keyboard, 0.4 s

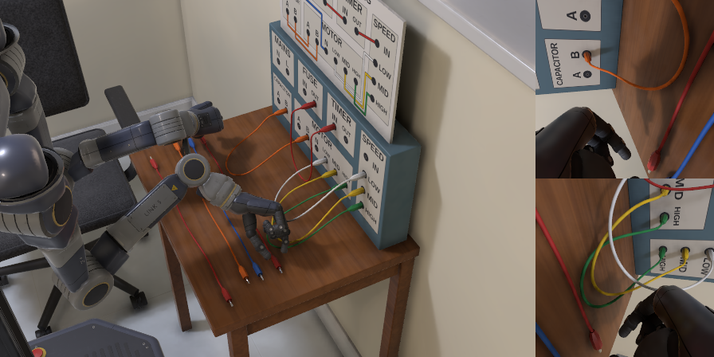R -22 1077 926, 30 67 -68, 91 0 41, 11, tips 16 28 124, 15 66 125, 7 43 74, -10 40 66, -21 39 59. L -201 1077 1325, -30 68 68, -92 0 -40, 11, tips 15 -28 124, 15 -65 125, 6 -43 74, -10 -40 66, -22 -39 59. Base. Camera 1120, -2 69 73, 100 3 0

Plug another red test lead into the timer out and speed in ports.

R> f29 w1 k2 e1 l1 L> f30 s2 i2 j1
